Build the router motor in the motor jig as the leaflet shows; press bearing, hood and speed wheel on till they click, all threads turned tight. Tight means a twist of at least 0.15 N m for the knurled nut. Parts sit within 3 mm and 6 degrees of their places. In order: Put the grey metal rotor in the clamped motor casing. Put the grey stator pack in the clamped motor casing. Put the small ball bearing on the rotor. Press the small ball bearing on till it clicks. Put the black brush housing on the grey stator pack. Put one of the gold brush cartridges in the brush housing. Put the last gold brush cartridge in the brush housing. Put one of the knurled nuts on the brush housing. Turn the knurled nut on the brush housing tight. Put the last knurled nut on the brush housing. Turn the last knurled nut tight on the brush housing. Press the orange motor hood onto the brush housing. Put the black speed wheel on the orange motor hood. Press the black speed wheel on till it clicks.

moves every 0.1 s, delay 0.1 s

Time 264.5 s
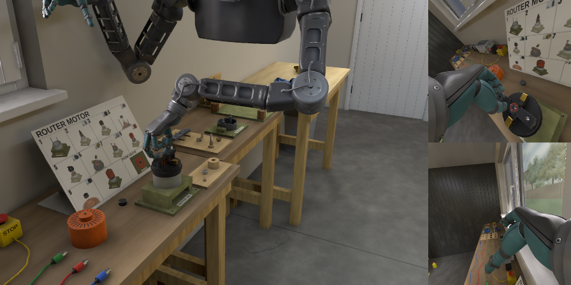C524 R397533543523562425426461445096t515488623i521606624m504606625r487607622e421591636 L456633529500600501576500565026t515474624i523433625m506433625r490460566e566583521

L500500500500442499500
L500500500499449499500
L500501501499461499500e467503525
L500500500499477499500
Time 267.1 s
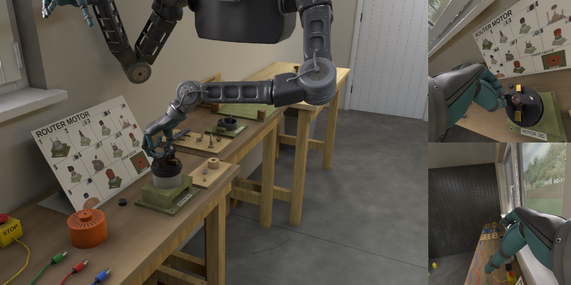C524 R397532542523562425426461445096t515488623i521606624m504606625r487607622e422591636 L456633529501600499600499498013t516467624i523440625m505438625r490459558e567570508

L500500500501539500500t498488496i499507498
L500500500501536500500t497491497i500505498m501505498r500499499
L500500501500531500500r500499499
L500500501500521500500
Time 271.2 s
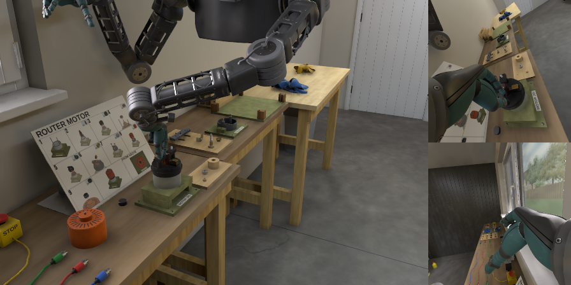C524 R397533542523562425426461445096t515488623i521606624m504606625r487607622e421591636 L457633528500600500489501401010t518466624i523443624m505439625r490457555e534559513

L497499502499512500500
L497500502500515500500
L497500502500514500500t489471486i498509496m501516492e484493508
L497500502500509501500
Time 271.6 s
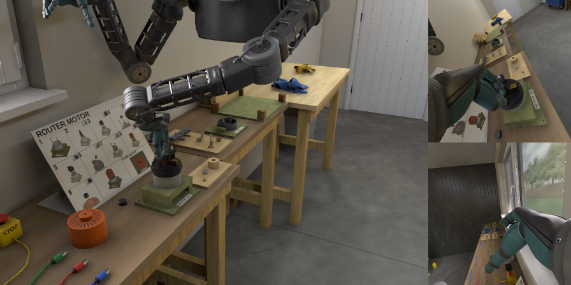C524 R397533542523562425426461445096t515488623i521606624m504606625r487607622e421591636 L457633528501600500476500403009t518466624i524445624m505439625r490457555e530558516

L497500502500504501500
Li499504498m498516493
hold
Lt494479491i500502499m498512495
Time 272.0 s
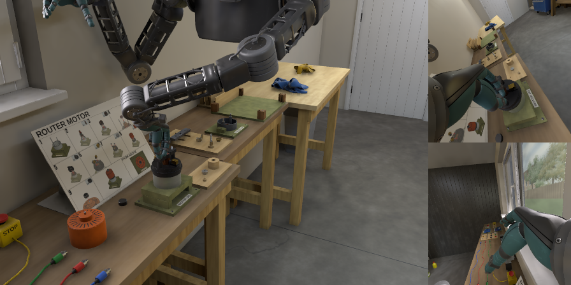C524 R397533542523562425426461445096t515488623i521606624m504606625r487607622e421591636 L458633528501600500469500405007t517465624i523447623m508438625r490457555e528557516

L494499503500498501500t497493498i500501500m500505499
L494499504500495501500t501502500i500498500m501500500
L495499503500489501500t500504500i500497500m501498500
L495499503500482501500t499505499i500495500m501495499
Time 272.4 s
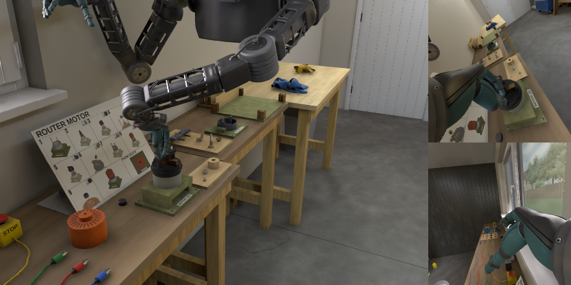C524 R397533542523562425426461445096t515488623i521606624m504606625r487607622e421591636 L457633528501600500472500404009t518466624i523447623m507437625r490457555e529557516

L496499502500468501500t497506500i500490502m500494500r500502505
L498499500499454500500t496505500i500489502m499497500r500501505e545508479
L501499499500447500500t496503501i500489502r500500506
L501500500501447500500t498501500i500496501r500501506e550504482
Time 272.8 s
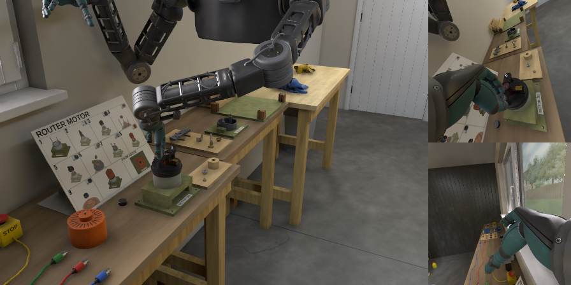C524 R397532543523562425426461445096t515488623i521606624m504606625r487607622e421591636 L456633529500600499516499401025t516474624i523436625m508432625r490459559e541560510

L501500500501451501500t500499500
L500500500500455501500i500502500r500501503e536503492
L500500501500458501500e531514502
L500500501501460500500r500500501
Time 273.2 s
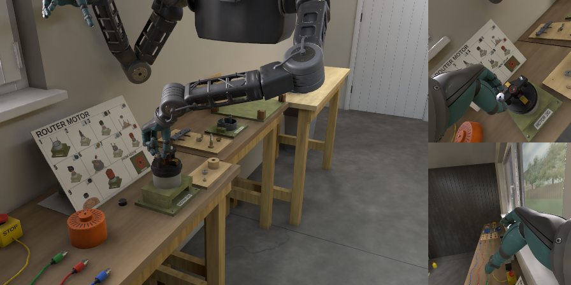C524 R397532542523562425426461445096t515488623i521606624m504606625r487607622e421591636 L456633528500600499577499436027t515474624i523432626m507432625r490460565e559561504

L500500500501461500500e519517508
L500500499500460500500
L500501500500457500500
L499500499499454500500
